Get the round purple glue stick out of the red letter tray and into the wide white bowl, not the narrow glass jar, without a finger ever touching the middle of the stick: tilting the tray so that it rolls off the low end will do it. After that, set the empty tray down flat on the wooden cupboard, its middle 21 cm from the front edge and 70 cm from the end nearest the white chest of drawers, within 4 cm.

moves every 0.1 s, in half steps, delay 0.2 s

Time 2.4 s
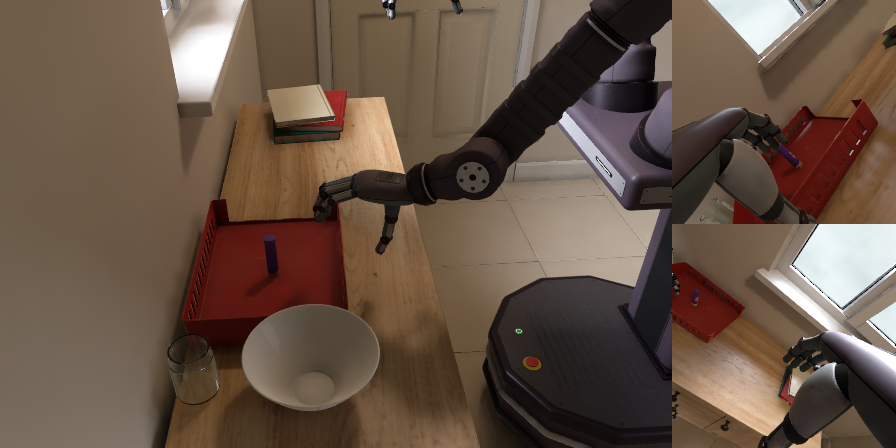C535 R542585558500600500400500496114t515476637i521609641m504609641r487610636l472611618e646515612 L502648458456590509582544462096t515513640i521402641m504402641r488402636l472399621e611543449

Lt498474502
Lt499458500
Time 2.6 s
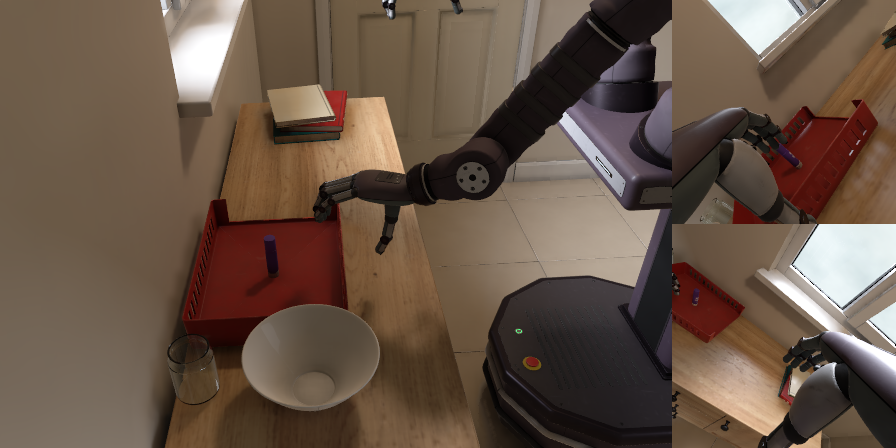C535 R542585558500600500400500496114t515476637i521609641m504609641r487610636l472611618e646515612 L502648458456590509582544462096t515513640i521402641m504402641r488402636l472399621e611543448

Lt502460497
Lt503469495
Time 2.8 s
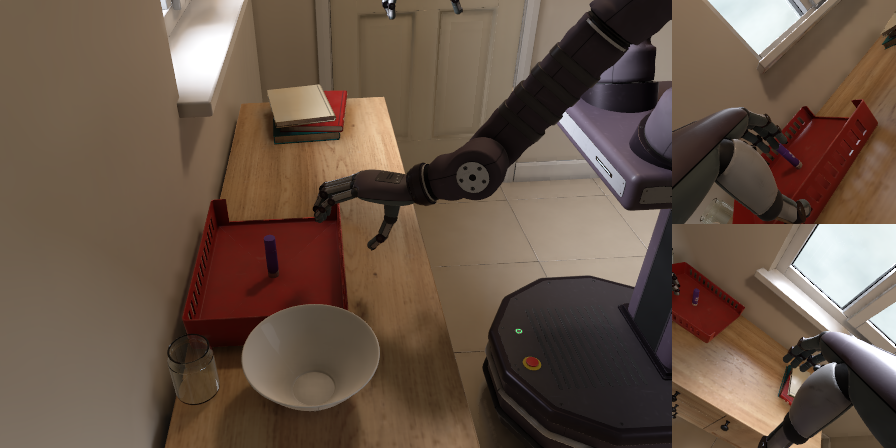C535 R542585558500600500400500496114t515476637i521609641m504609641r487610636l472611618e646515612 L502648458456590509582544462075t514493641i521402641m504402641r488402636l472399621e611543448

Lt503483494
Lt502491496
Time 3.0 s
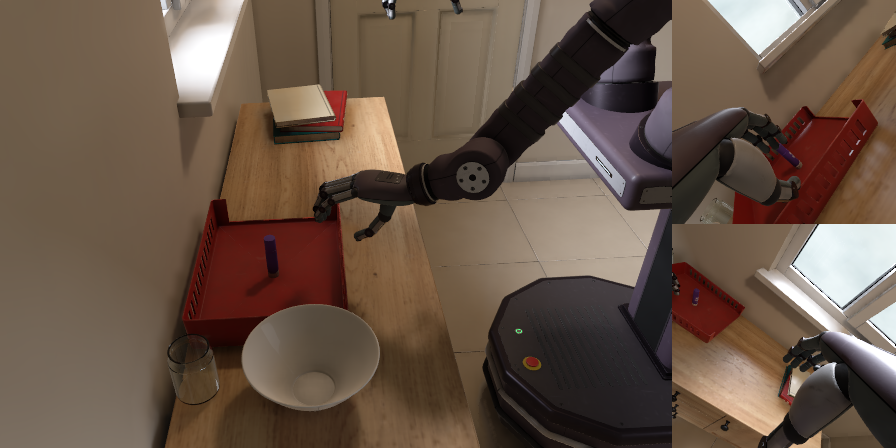C535 R542585558500600500400500496114t515476637i521609641m504609641r487610636l472611618e646515612 L502648458456590509582544462047t515465640i521402641m504402641r488402636l472399621e611543448

Lt501495497
Lt501496498
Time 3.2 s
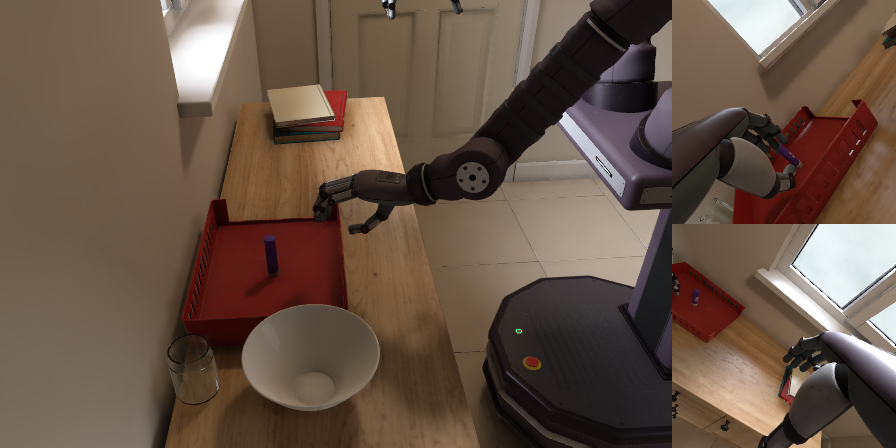C535 R542585558500600500400500496114t515476637i521609641m504609641r487610636l472611618e646515612 L502648458456590509582544462038t517456637i521402641m504402641r488402636l472399621e611543448

hold
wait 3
L502496502
